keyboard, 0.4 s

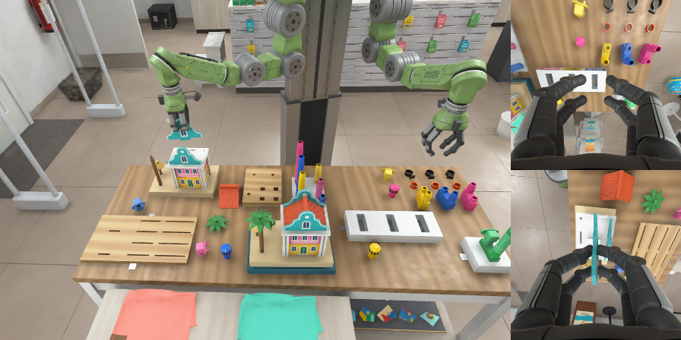R -295 670 972, 0 100 6, 4 6 -100, 0, tips 18 -8 146, 18 7 146, -18 8 146, -18 -7 146. L 565 689 821, 0 100 0, 100 0 -7, 28, tips 18 22 146, 18 -22 146, -18 -22 147, -18 22 146. Base. Camera 986, -3 68 73, 100 4 0

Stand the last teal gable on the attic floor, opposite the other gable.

R> a8 f70 w52 e6 j1
